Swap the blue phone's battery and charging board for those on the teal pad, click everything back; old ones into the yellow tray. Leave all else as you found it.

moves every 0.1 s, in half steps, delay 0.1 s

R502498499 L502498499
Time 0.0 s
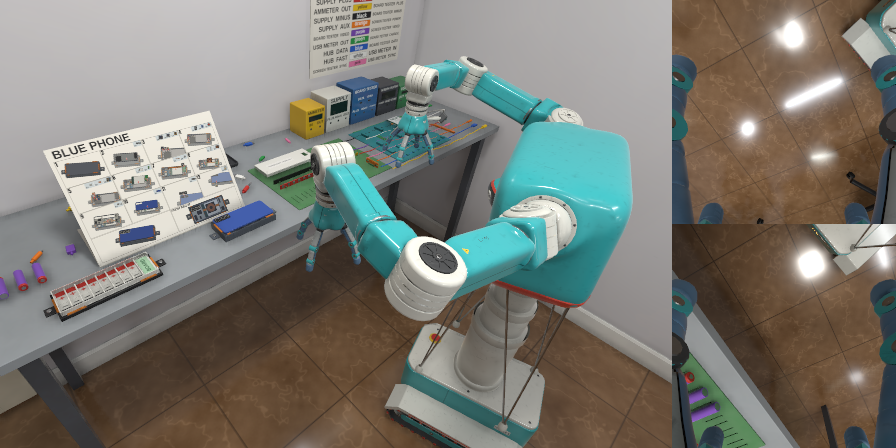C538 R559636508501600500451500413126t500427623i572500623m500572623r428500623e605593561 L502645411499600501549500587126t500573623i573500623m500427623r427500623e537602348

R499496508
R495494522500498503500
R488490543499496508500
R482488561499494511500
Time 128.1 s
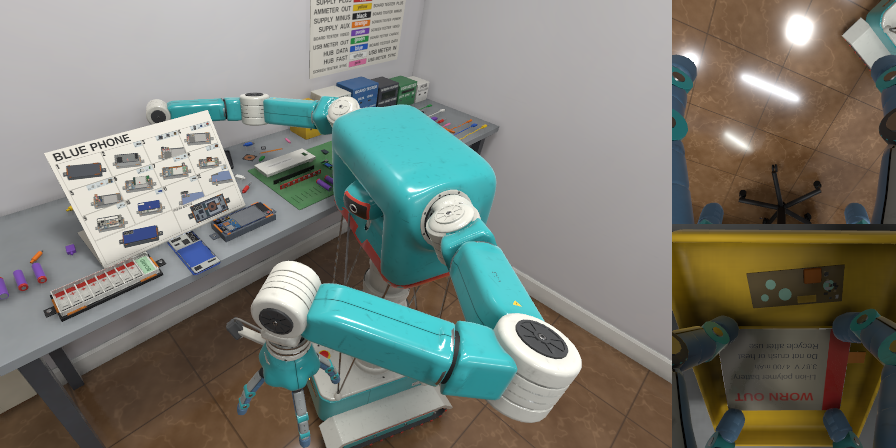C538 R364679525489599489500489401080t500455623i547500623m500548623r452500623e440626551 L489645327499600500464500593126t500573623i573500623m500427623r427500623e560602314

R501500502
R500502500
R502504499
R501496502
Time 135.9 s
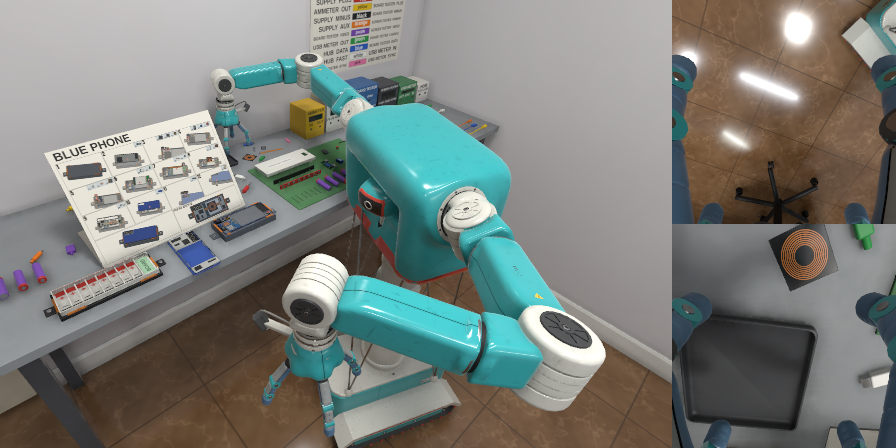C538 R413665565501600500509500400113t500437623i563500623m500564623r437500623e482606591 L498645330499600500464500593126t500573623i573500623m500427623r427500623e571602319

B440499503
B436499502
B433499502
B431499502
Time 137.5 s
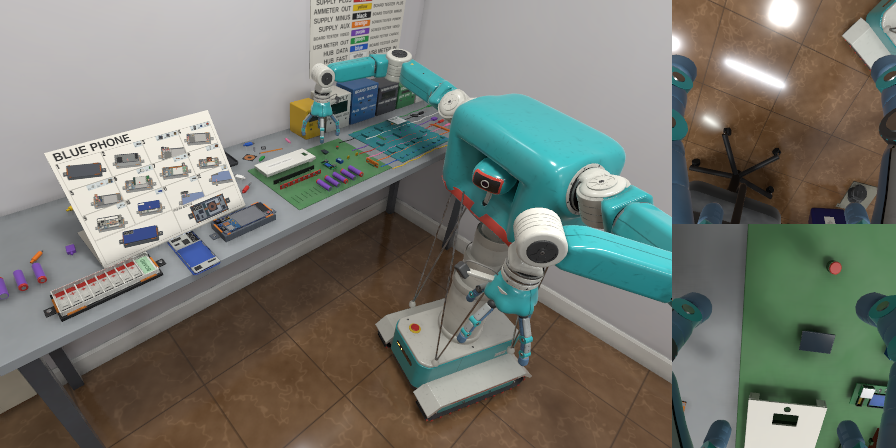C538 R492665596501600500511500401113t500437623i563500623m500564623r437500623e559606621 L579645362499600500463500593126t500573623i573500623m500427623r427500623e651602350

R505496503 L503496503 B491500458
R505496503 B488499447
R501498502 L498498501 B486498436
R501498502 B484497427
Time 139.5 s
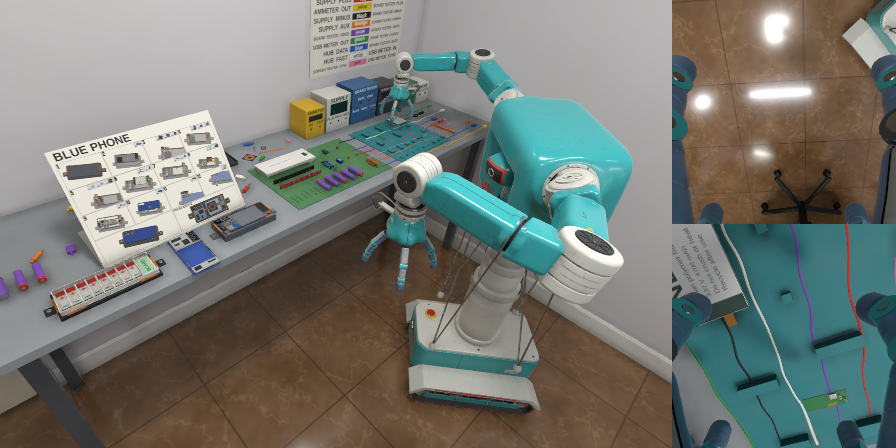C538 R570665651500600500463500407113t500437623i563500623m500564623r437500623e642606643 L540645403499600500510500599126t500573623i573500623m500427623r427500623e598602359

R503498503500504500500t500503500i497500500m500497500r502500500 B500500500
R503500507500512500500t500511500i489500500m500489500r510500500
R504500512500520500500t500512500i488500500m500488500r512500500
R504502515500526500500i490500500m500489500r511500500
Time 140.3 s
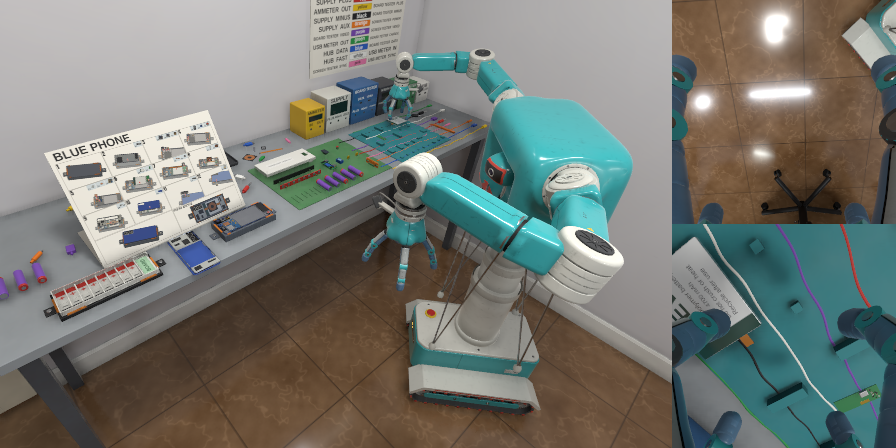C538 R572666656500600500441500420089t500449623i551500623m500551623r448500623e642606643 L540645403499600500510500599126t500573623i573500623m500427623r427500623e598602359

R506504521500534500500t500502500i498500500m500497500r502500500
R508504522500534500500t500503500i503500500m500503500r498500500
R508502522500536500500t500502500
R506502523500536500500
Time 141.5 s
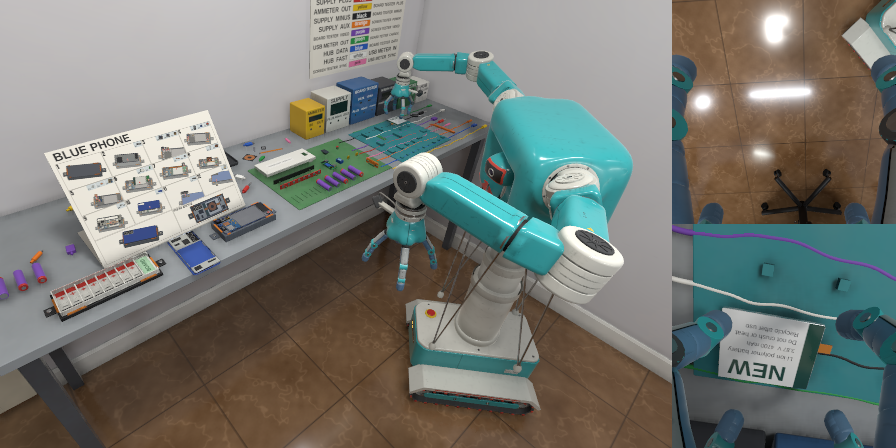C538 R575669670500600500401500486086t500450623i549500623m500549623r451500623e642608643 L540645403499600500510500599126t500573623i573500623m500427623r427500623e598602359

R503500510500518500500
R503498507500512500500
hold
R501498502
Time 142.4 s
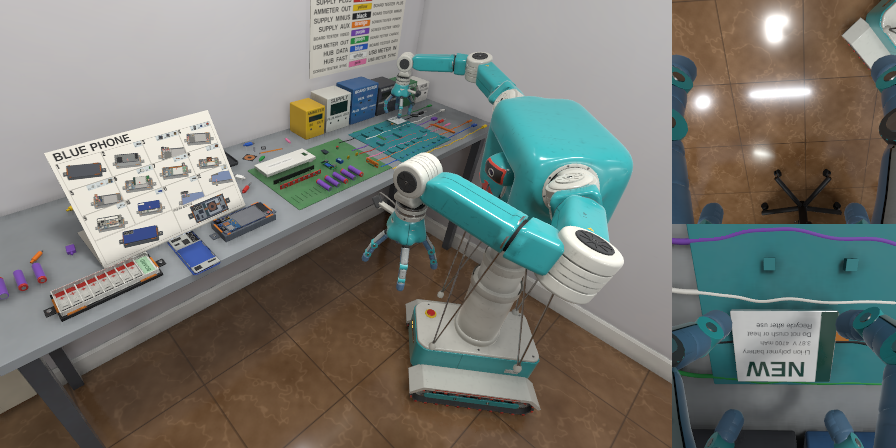C538 R576670673500600500400500501086t500450623i549500623m500549623r451500623e641609643 L540645403499600500510500599126t500573623i573500623m500427623r427500623e598602359

R501528502
R501524502
R502516499
R502510499
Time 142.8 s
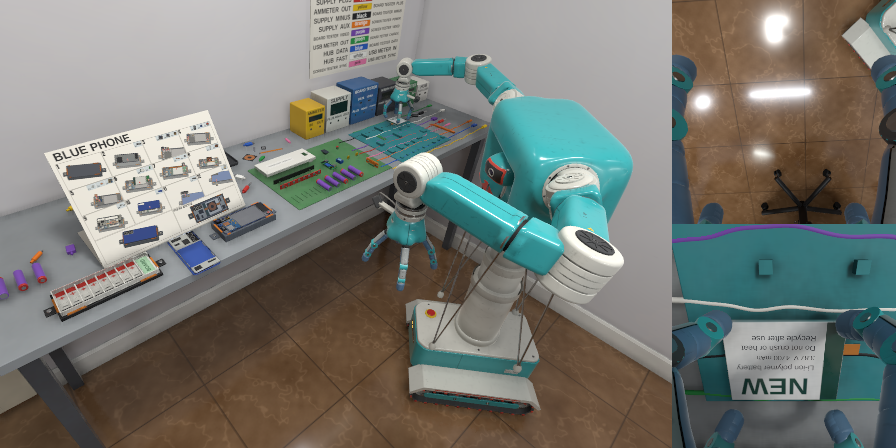C538 R576676673500600500400500502086t500450623i549500623m500549623r451500623e641611643 L540645403499600500510500599126t500573623i573500623m500427623r427500623e598602359

R502508499
R501508502
R501506502
hold
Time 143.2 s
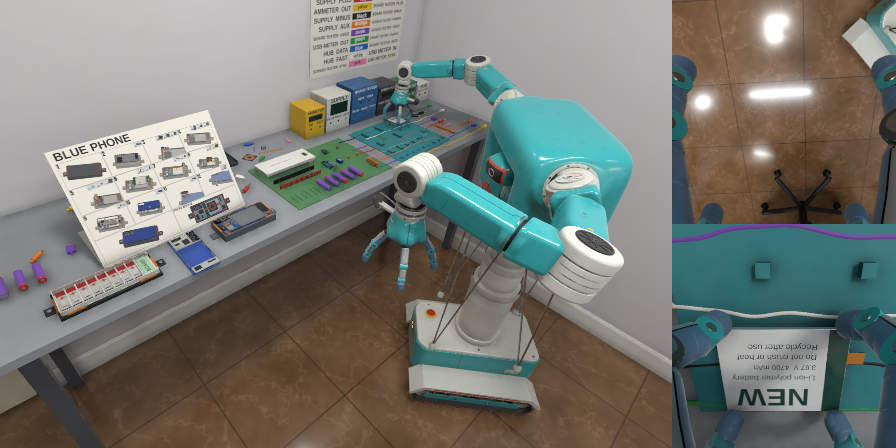C538 R576678673500600500400500502086t500450623i550500623m500549623r451500623e641612643 L540645403499600500510500599126t500573623i573500623m500427623r427500623e598602359

hold
Rt500504500i496500500m500496500r504500500
Rt500500499i488500500m500489500r511500500
Rt500505500i493500500m500493500r507500500
Rt500509499i488500499m500488499r512500499
Rt500510500i487500499m500487499r513500499
R503500500t500510500i486500499m500485499r514500499
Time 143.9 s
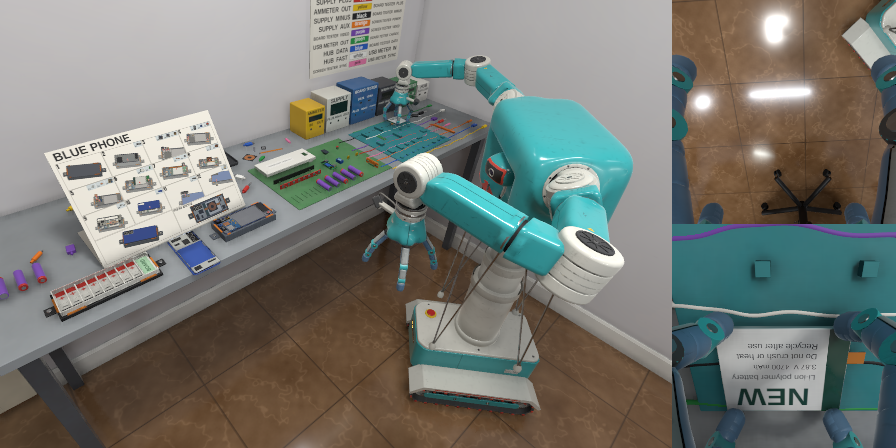C538 R576678673499600501400499502083t500451623i548500623m500548623r452500623e641612643 L540645403499600500510500599126t500573623i573500623m500427623r427500623e598602359

R503498500t500509499i484500498m500484498r516500498
R502492499t500510499i483500498m500482498r517500498
R502484499t500511499i482500498m500481498r518500498
R503476500
R503474500
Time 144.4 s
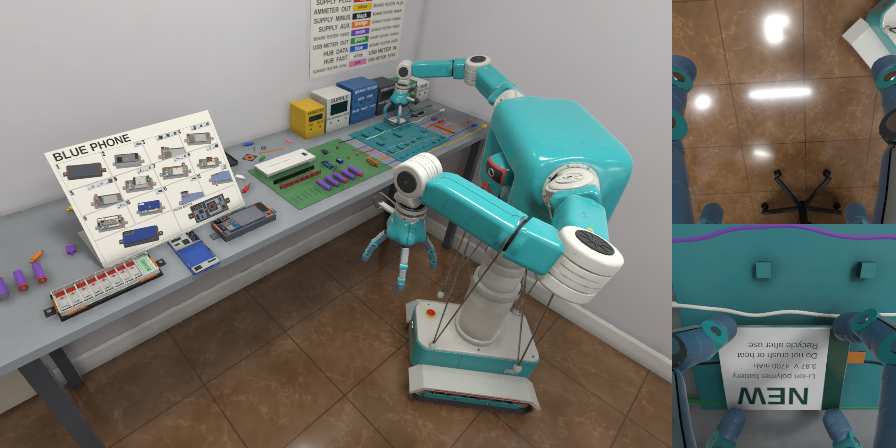C538 R576677673500600500400500502080t500454623i548500623m500548623r453500623e641612643 L540645403499600500510500599126t500573623i573500623m500427623r427500623e598602359

R500484500
R500492500
R500496500
hold
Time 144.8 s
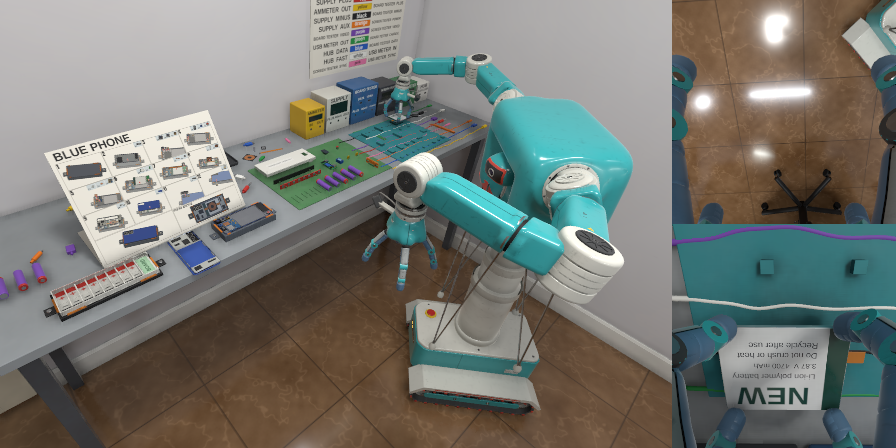C538 R576674673500600500400500502080t500454623i548500623m500548623r453500623e641610643 L540645403499600500510500599126t500573623i573500623m500427623r427500623e598602359

R502494499
R502484499
R501470494
R502454478500496500500
R507446454500492500500
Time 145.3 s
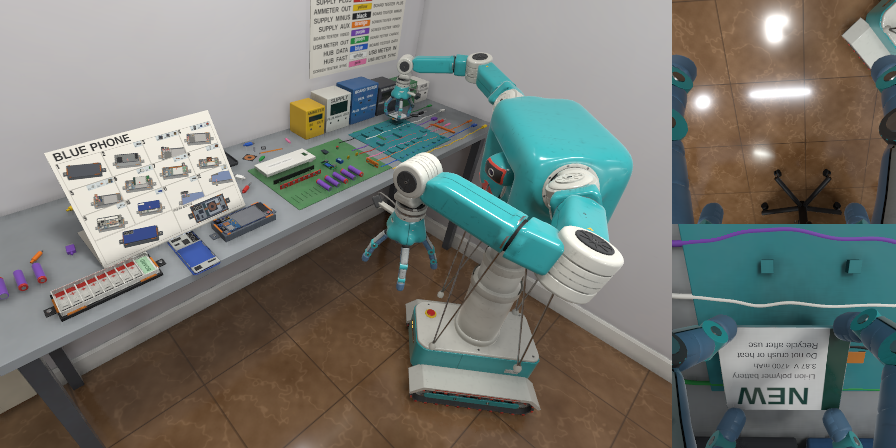C538 R576671672500600500400500502080t500454623i548500623m500548623r453500623e642609643 L540645403499600500510500599126t500573623i573500623m500427623r427500623e598602359

R509454428500488500500
R511468412500484500500
R512482403500482500500
R511490399498482501500
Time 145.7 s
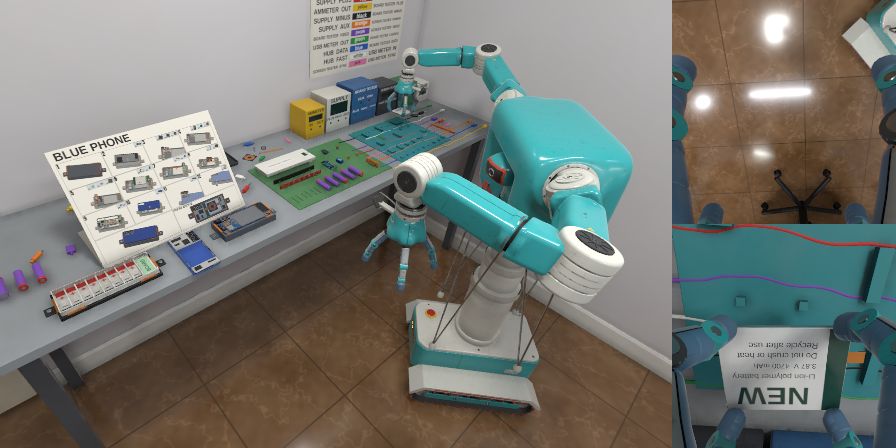C538 R577662658500600501400500493080t500454623i548500623m500548623r453500623e647600642 L540645403499600500510500599126t500573623i573500623m500427623r427500623e598602359

R511494399497482500500
R511496399499482498500
R511496399500482500500
R511496399498482501500
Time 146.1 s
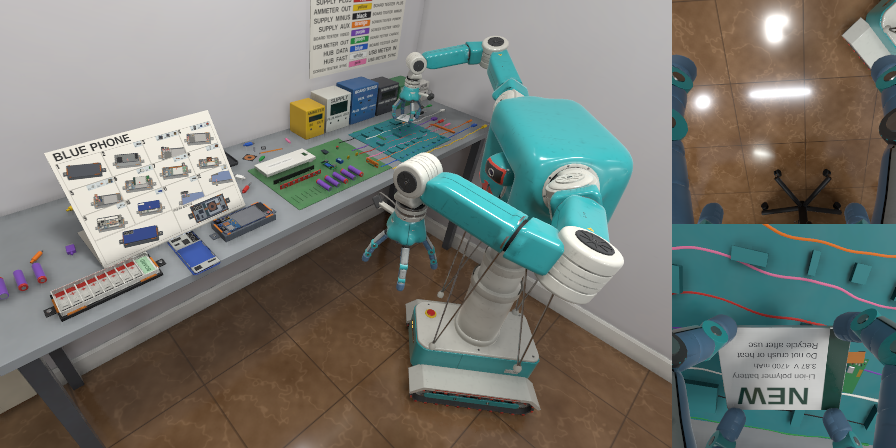C538 R580661636500600501402500480080t500454623i548500623m500548623r453500623e650594640 L540645403499600500510500599126t500573623i573500623m500427623r427500623e598602359

R511496399497482500500
R511498399499482498500
R510498400500482500500e468532508
R509498403500482500500
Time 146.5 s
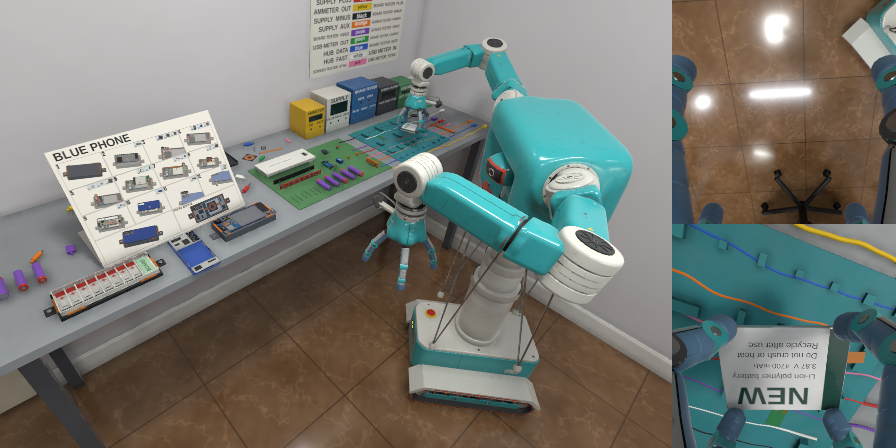C538 R582661617500600500405500468080t500454623i548500623m500548623r453500623e648597641 L540645403499600500510500599126t500573623i573500623m500427623r427500623e598602359

R509496416500486500500
R509498431497488500500
R506498449497490500500
R505498465500494500500
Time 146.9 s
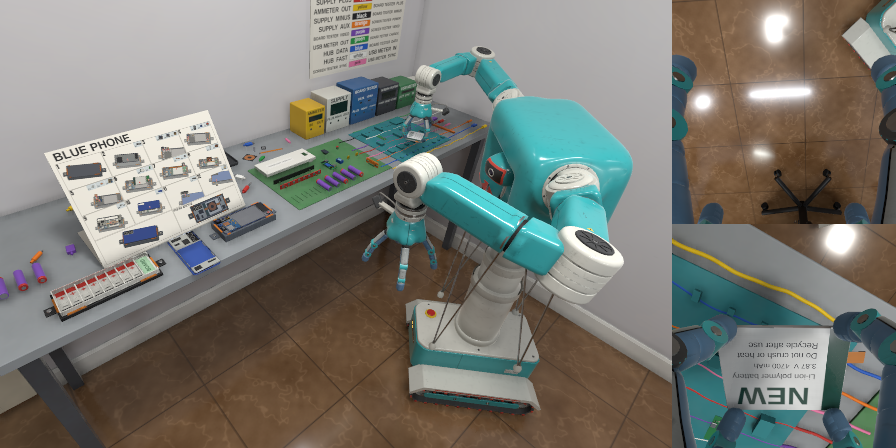C538 R584661596500600500410500456080t500454623i548500623m500548623r453500623e639605642 L540645403499600500510500599126t500573623i573500623m500427623r427500623e598602359

R505496483500498500500
R502496496
hold
hold
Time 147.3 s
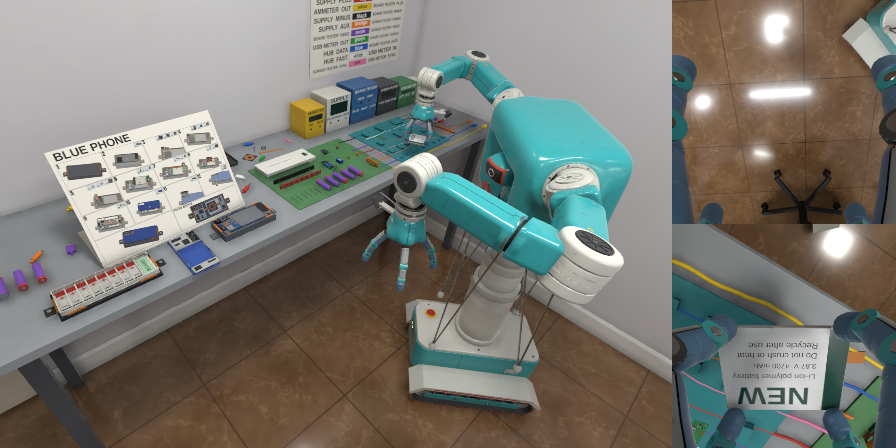C538 R584661592500600500411500454080t500454623i548500623m500548623r453500623e636607642 L540645403499600500510500599126t500573623i573500623m500427623r427500623e598602359

B500500501
B499500507
B498500520
R502498499 B497500535
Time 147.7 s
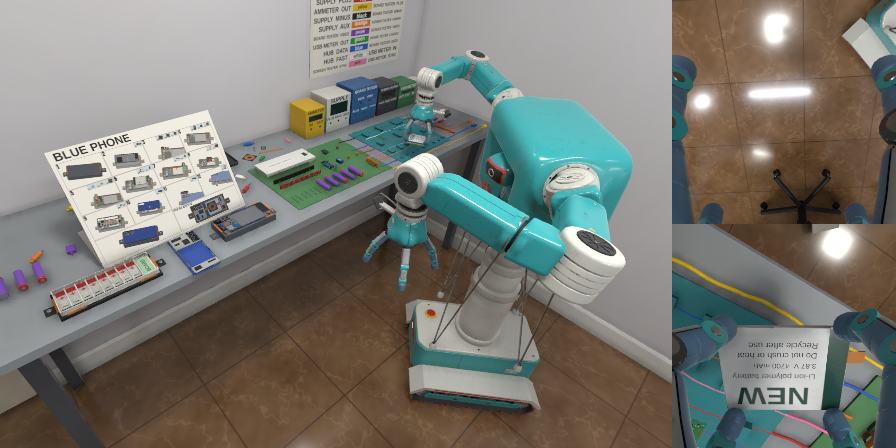C538 R583661591500600500412500453080t500454623i548500623m500548623r453500623e635607642 L541645402499600500509500600126t500573623i573500623m500427623r427500623e599602359

L505496496 B496501547
R499498498 B495502558
B494503567
R502496499500498500500 B493505573
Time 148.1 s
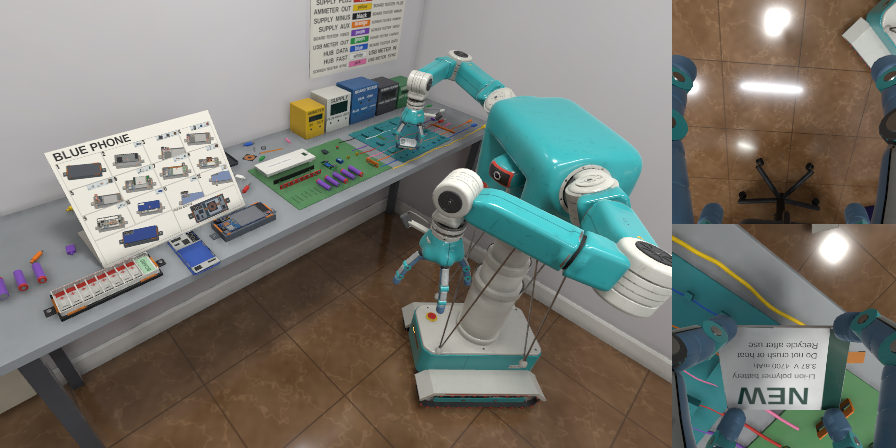C538 R572661581500600500419500441080t500454623i548500623m500548623r453500623e618608640 L558645387499600500495500600126t500573623i573500623m500427623r427500623e618602354

L502498499 B493507577
R499498498 B494509579
R499498498 B494511578
B494513571
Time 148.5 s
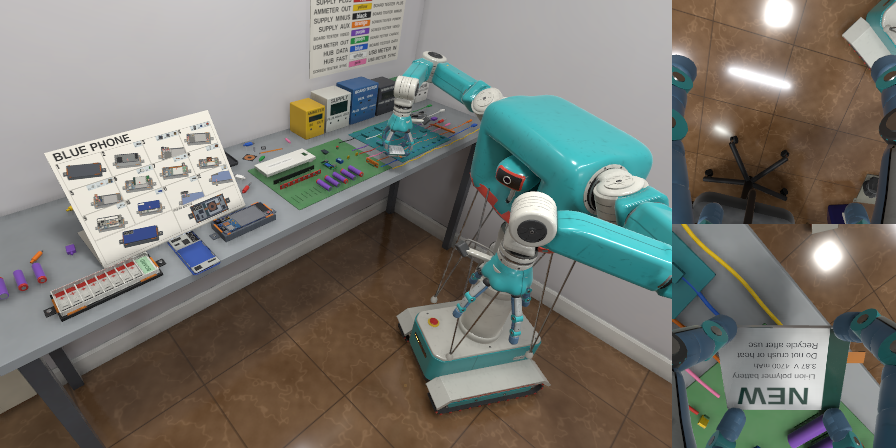C538 R558661563500600500434500425080t500454623i548500623m500548623r453500623e592608631 L585645371499600500474500597126t500573623i573500623m500427623r427500623e650602351

B494515561
R501498502 B494518548
B495519535
L500498503 B496521521
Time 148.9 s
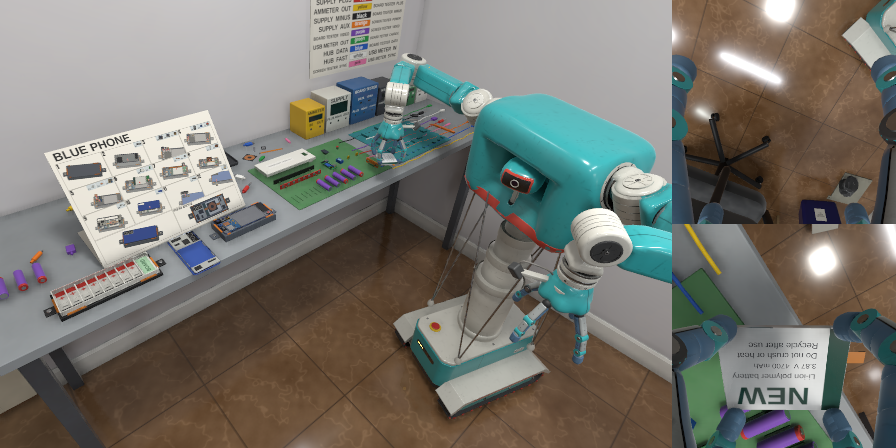C538 R550661549500600500446500416080t500454623i548500623m500548623r453500623e571608620 L605645363499600500460500592126t500573623i573500623m500427623r427500623e675602354

L498498501 B499522508
R503496503 B506522504
R501496502500502500500 B516523500
B526523493
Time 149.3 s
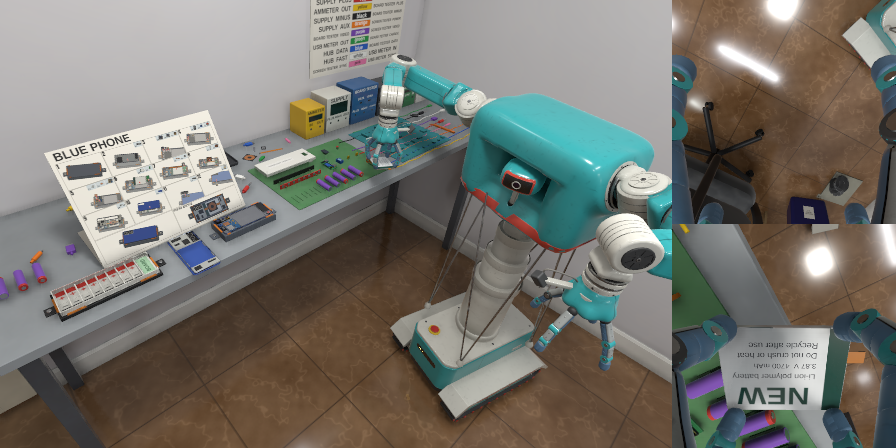C538 R546661542500600500452500413080t500454623i548500623m500548623r453500623e561608612 L612644360499600500454500589126t500573623i573500623m500427623r427500623e684602355

L494500499 B535522495
B543522499
B550522502
B556522504
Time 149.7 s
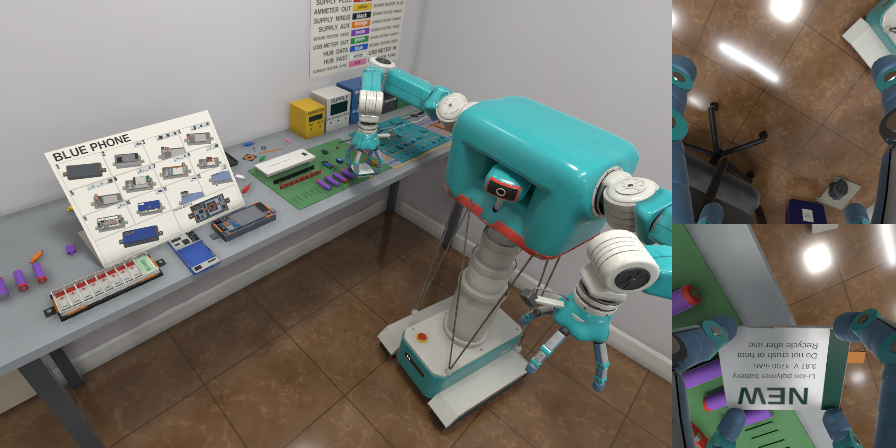C538 R529661529500600500455500411080t500454623i548500623m500548623r453500623e541608600 L604645350499600500450500587126t500573623i573500623m500427623r427500623e676602348

B561522507
B564521508
B566521508
B565521508
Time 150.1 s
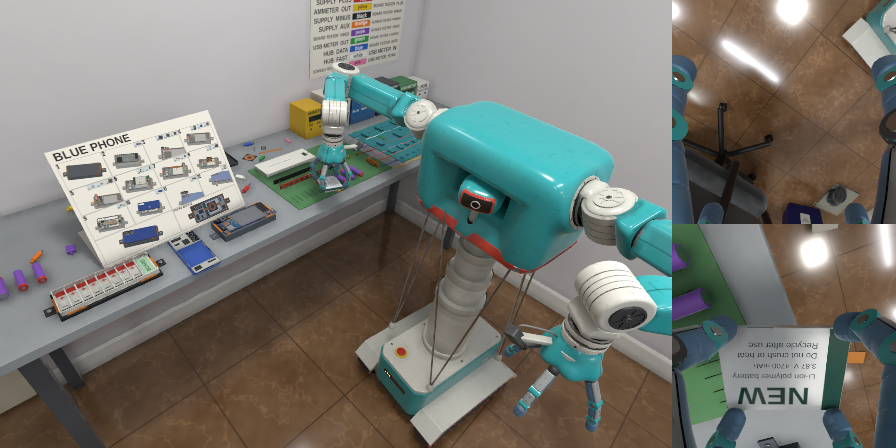C538 R499661502500600500463500407080t500454623i548500623m500548623r453500623e509608577 L590645331499600500442500582126t500573623i573500623m500427623r427500623e664602337

B563521507
B561521505
B556521502
B550521500
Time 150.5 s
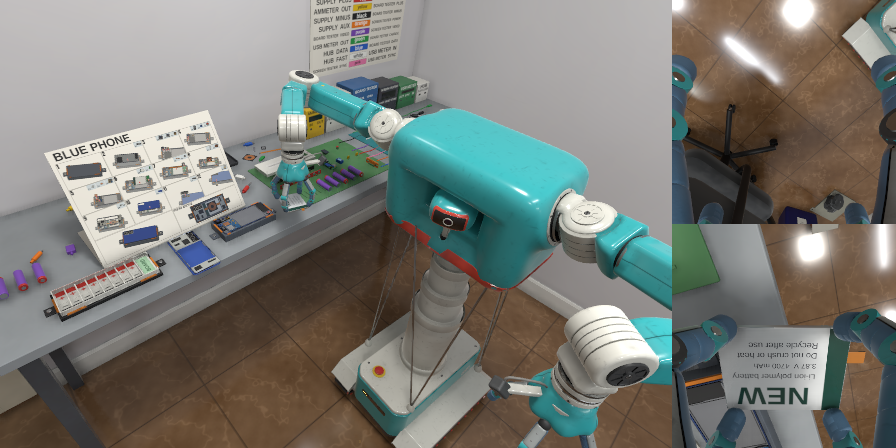C538 R474661475500600500471500404080t500454623i548500623m500548623r453500623e477608551 L579645312499600500436500577126t500573623i573500623m500427623r427500623e652602325

B543522497
B536522494
B527522490
B517522486
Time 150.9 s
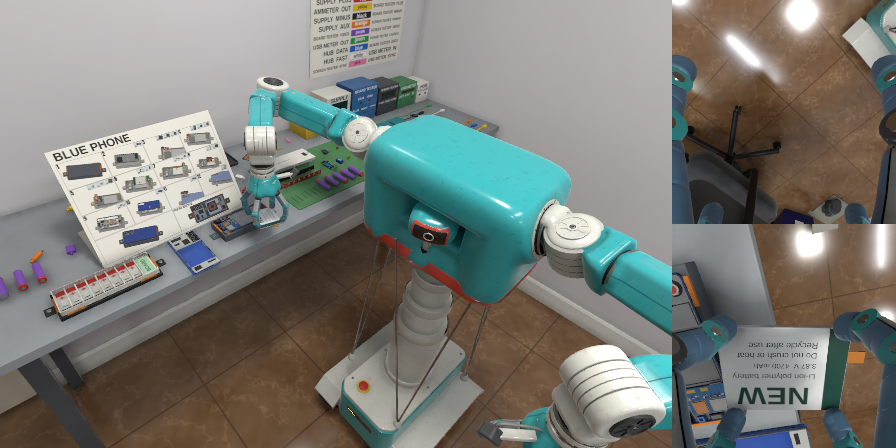C538 R459661457500600500476500403080t500454623i548500623m500548623r453500623e457608531 L572645300499600500432500573126t500573623i573500623m500427623r427500623e644602316

R504496505
R504496505 B502523475
B501522484
B503521481
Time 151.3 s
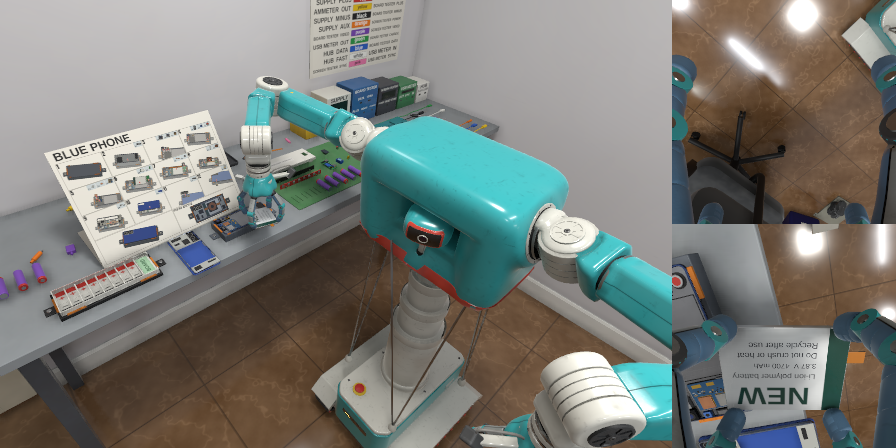C538 R457661459500600500473500404080t500454623i548500623m500548623r453500623e456607531 L566644298499600499434500575126t500573623i573500623m500427623r427500623e637602311

B506521471
L500496503 B507520460
B509519446
R500498503 B511518440
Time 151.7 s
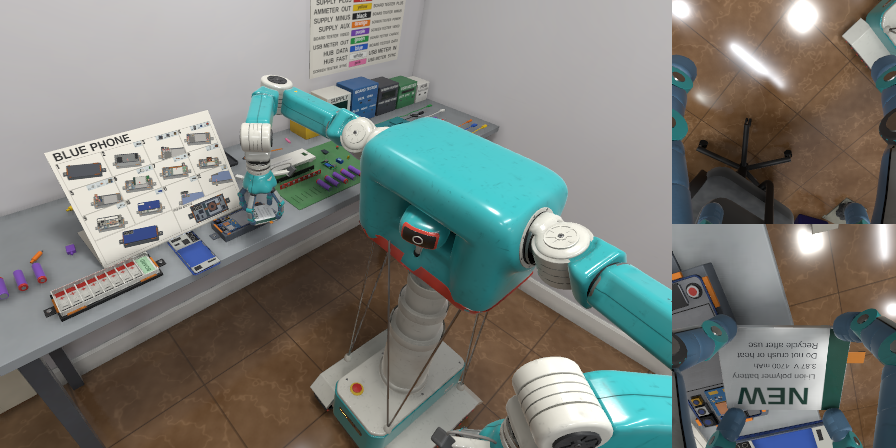C538 R457661464500600500468500405080t500454623i548500623m500548623r453500623e458607535 L555645297499600500439500579126t500573623i573500623m500427623r427500623e629602306

L499498498 B512516429
B513515419
R503498503 L500496503 B515513417
B516510411
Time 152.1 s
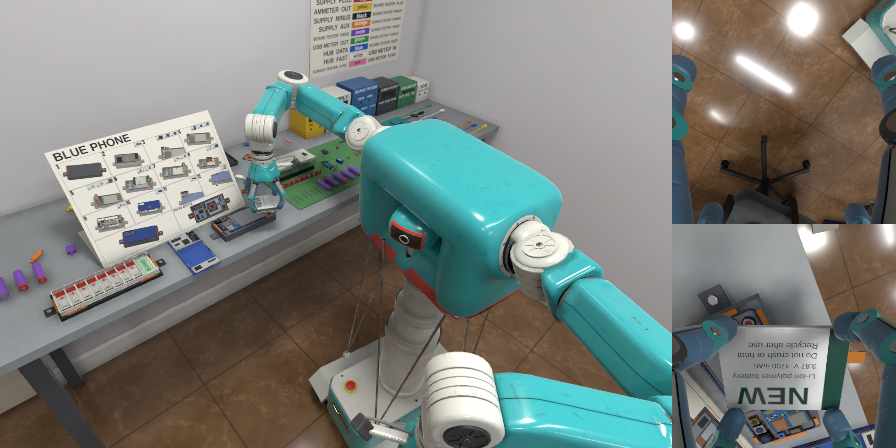C538 R457661475500600500456500410080t500454623i548500623m500548623r453500623e469607546 L534645297499600500449500586126t500573623i573500623m500427623r427500623e606602296

B517508402
R500498503 L498498501 B518506400
L498498501 B519503403
B520500402
